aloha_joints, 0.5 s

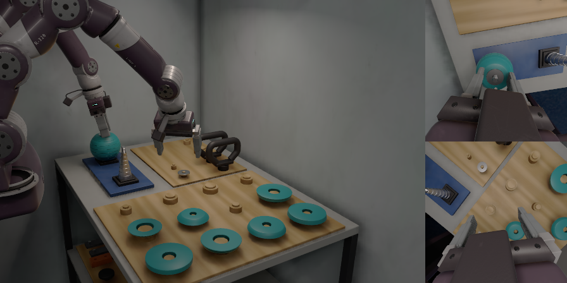R joints 10 13 23 100 37 37 -88, 486 -181 174, 27 32 -91, 76 -64 0, 94. L joints 10 10 21 119 18 21 -45, 405 225 127, 20 -7 -98, -33 -94 0, 52. Torso joints 683. Base. Camera 17 -1146 579, 48 81 -33, 86 -51 1
[0.174, 0.173, 0.362, 2.079, 0.307, 0.358, -0.792, 0.55, 0.167, 0.232, 0.395, 1.749, 0.641, 0.639, -1.536, 1.00, 0.683, 0.000, 0.000, 0.000]

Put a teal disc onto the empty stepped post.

[0.133, 0.053, 0.289, 2.097, 0.325, 0.547, -0.896, 0.62, 0.167, 0.231, 0.395, 1.750, 0.640, 0.639, -1.535, 1.00, 0.683, 0.000, 0.000, 0.000]
